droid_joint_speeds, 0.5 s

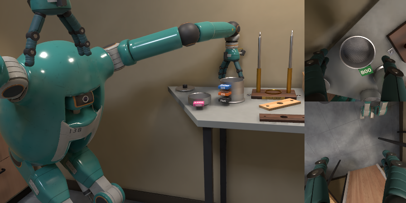R joints 163 84 -86 101 129 -115 -31, 402 -250 315, 0 0 -100, 0 100 0, 126, tips 0 -75 146, 12 74 147, -12 74 147. L joints 130 53 110 59 71 87 -111, 439 683 61, -1 1 -100, 87 -49 -1, 126, tips 0 75 146, 12 -74 146, -12 -74 146. Torso joints 322. Base. Camera 969 -656 382, -58 76 -28, 80 59 -8

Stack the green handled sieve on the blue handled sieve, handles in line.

[0.00, 0.00, 0.00, 0.00, 0.00, 0.00, 0.00, 0.00, 0.000, 0.000, 0.000, 0.000, 0.000, 0.000, 0.000, 0.000, 0.000, -0.10, -0.03, 0.10, 0.04, 0.06, -0.09, -0.02, 0.28, 0.000, -0.032, 0.001, 0.000, 0.044, 0.001, 0.000, 0.043, 0.001, 0.000, 0.000, 0.000, 0.000]
